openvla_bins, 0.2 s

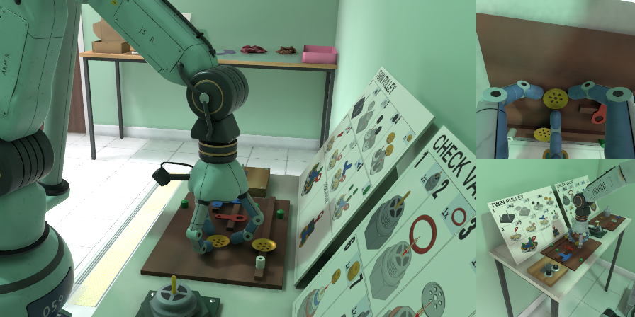R -34 139 753, -2 94 34, 52 -28 81, 43, tips 0 -29 133, 25 14 132, -25 15 132. Base. Camera 397, 3 -94 -34

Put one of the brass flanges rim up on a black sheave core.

128 128 128 128 128 128 72 128 131 128 126 127 128 130 127 128 128 128 128
